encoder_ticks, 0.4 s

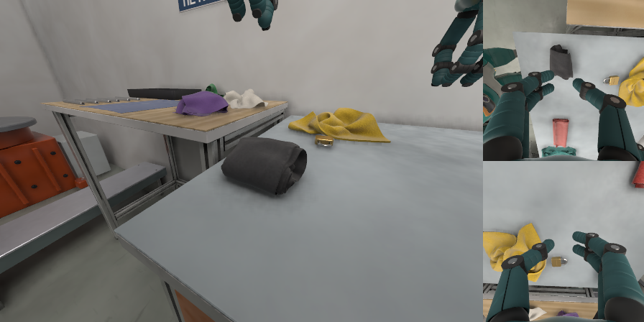R joints 112 55 -63 80 93 -102 -130, 584 -162 305, 0 1 -100, -100 -2 0, 28, tips 0 -23 146, 12 22 146, -12 22 147. L joints 122 63 -61 117 -68 102 78, 404 111 371, 1 0 -100, 99 -12 1, 28, tips 0 23 145, 12 -22 147, -12 -22 147. Torso joints 382. Base. Head 23 26. Camera 180 36 293, 83 35 -44, 39 -92 0
3322,2673,1335,2959,3111,884,565,28,0,-23,146,12,22,146,-12,22,147,3438,2769,1354,3378,1280,3206,2940,28,0,23,145,12,-22,147,-12,-22,147,382,0,0,2048,2309,2342

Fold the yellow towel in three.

3321,2674,1335,2960,3111,884,566,27,0,-23,146,12,22,146,-12,22,147,3439,2768,1354,3378,1280,3207,2942,28,0,23,145,12,-22,147,-12,-22,147,382,3,12,2053,2308,2342
